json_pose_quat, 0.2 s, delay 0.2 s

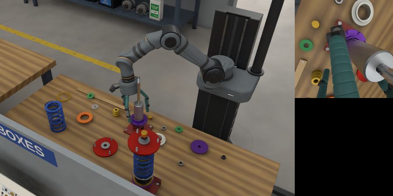R 463 -291 97, 8 22 -97, 30 92 24, 120. Base. Camera 1413 295 1159, -67 -36 -65, -49 87 2
{"arm": {"position": [0.463, -0.291, 0.097], "rotation": [0.024, 0.158, 0.980, 0.118], "gripper": 0.120}, "base": [0.000, 0.000, 0.000]}

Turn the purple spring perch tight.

{"arm": {"position": [0.488, -0.287, 0.092], "rotation": [-0.030, -0.264, 0.957, 0.118]}}
